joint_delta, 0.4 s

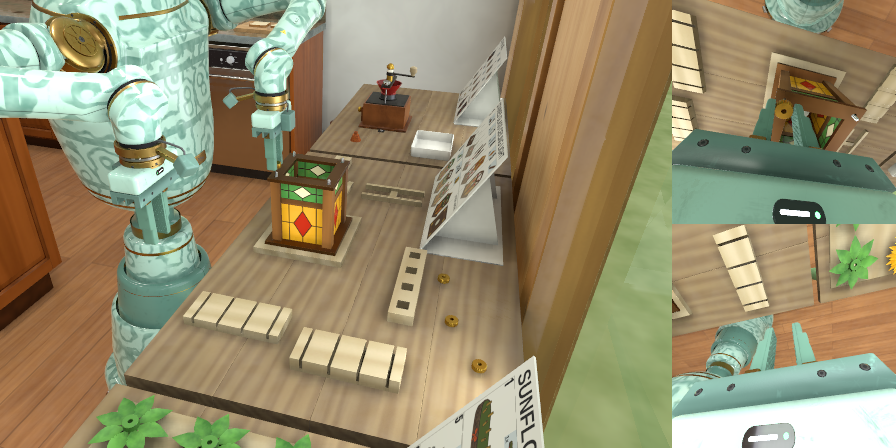R joints 40 100 -41 132 122 -96 -114, 299 -406 1043, 0 1 -100, 0 -100 -1, 24. L joints 113 1 -112 104 124 -77 119, 356 -44 1018, 2 0 -100, -1 100 0, 24. Torso joints 375. Base. Camera 736 -993 1468, -21 83 -51, 97 26 3

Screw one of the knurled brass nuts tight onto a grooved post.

L496501497501493503500477 B500500500
